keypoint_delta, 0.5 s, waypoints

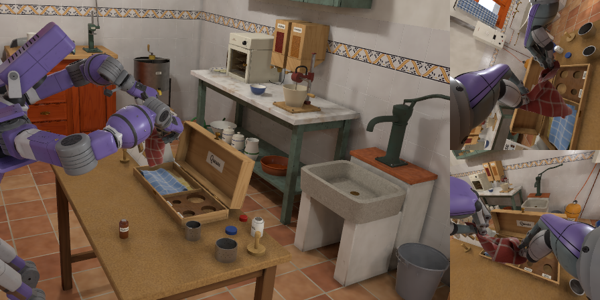R -177 549 1556, -37 77 53, 82 1 57, 0, tips 15 36 123, 21 47 125, 3 45 124, -13 47 121. L -238 501 1635, 14 89 43, -99 11 11, 0, tips 13 -43 124, 22 -50 126, 8 -51 127, -13 -47 122. Base. Camera 877, 3 35 93, 100 -8 0

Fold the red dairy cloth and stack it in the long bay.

R498512494491487511490486511t505528487i498481490m502492495r500501500 L501498489485481532494485528t507468484i497521489m497514492r500500500 B500500500
